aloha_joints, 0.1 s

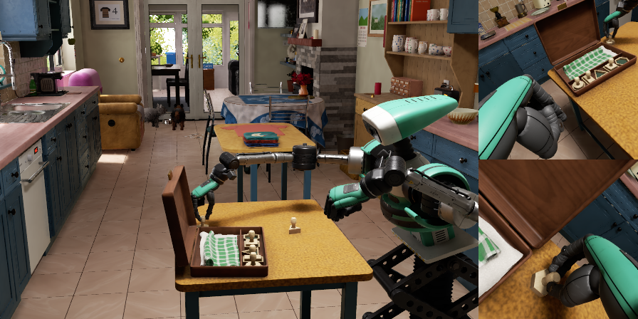R joints 108 26 -85 52 75 -59 20, 780 -173 57, 1 1 -100, 99 15 1, 13, tips 15 32 124, 24 59 125, 6 60 126, -10 40 60, -21 40 55. L joints 109 102 -63 115 121 -70 5, 449 344 221, 3 -39 -92, -95 29 -15, 0, tips 21 -44 80, 17 -48 125, 6 -44 74, -10 -40 66, -22 -39 60. Torso joints 120. Base. Camera 881 1632 714, -13 -96 -24, -99 13 0
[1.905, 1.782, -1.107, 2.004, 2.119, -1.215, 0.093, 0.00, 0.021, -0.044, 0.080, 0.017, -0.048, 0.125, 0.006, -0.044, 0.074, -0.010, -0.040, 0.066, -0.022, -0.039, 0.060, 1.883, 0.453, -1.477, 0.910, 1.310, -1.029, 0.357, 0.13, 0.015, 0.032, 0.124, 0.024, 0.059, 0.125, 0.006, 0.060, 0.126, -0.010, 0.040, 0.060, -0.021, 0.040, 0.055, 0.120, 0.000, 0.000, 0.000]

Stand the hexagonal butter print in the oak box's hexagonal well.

[1.906, 1.783, -1.108, 2.004, 2.120, -1.215, 0.092, 0.00, 0.021, -0.044, 0.080, 0.017, -0.048, 0.124, 0.006, -0.044, 0.074, -0.010, -0.040, 0.067, -0.022, -0.039, 0.060, 1.895, 0.455, -1.471, 0.913, 1.312, -1.044, 0.356, 0.00, 0.016, 0.043, 0.122, 0.023, 0.055, 0.124, 0.006, 0.054, 0.124, -0.010, 0.040, 0.058, -0.021, 0.040, 0.053, 0.120, 0.000, 0.000, 0.000]
